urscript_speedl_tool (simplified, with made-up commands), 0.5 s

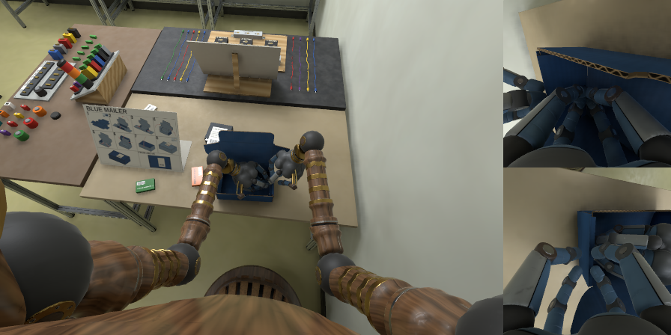R 110 925 482, -35 94 1, -63 -24 73, 32, tips 0 -27 179, 26 -2 179, -2 24 178, -27 0 179. L 64 995 482, 71 70 -3, -52 51 -69, 0, tips 0 8 178, 9 -1 180, 1 -10 181, -8 -2 180. Base. Camera 1019, 0 87 50, 100 0 0

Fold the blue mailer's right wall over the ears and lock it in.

right: speedl(in_tool([0.004, 0.003, 0.002, 0.00, 0.00, 0.00]), a=5)
right: rq_move(207)
right: set_thumb([0.000, 0.000, 0.000])
right: set_index([0.002, 0.005, 0.002])
right: set_middle([0.004, 0.006, 0.002])
right: set_ring([0.000, 0.000, 0.000])
left: speedl(in_tool([0.003, -0.003, 0.007, 0.00, 0.00, 0.00]), a=5)
left: rq_move(255)
left: set_thumb([0.000, 0.043, 0.033])
left: set_index([0.057, -0.004, 0.061])
left: set_middle([0.005, -0.058, 0.060])
left: set_ring([-0.060, 0.004, 0.061])
set_base([0.000, 0.000, 0.000])
